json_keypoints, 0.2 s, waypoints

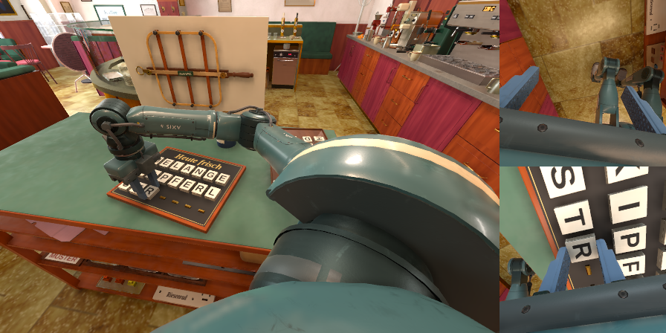R 506 -202 36, 0 0 -100, 24 -97 0, 36. L 309 349 190, 0 0 -100, 0 -100 0, 110. Base. Head -55 40. Camera 78 -70 413, 44 -63 -64, -82 -57 0
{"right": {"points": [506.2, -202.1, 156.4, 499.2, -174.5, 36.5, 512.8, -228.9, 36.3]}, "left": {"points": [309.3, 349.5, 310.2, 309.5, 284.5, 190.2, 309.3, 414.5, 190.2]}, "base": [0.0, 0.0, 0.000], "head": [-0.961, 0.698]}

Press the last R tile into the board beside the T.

{"right": {"points": [506.6, -202.5, 141.6, 500.9, -179.6, 21.6, 512.2, -225.0, 21.5]}, "left": {"points": [309.4, 349.4, 310.2, 309.5, 284.4, 190.2, 309.3, 414.4, 190.2]}, "base": [-0.6, 0.0, 0.000]}
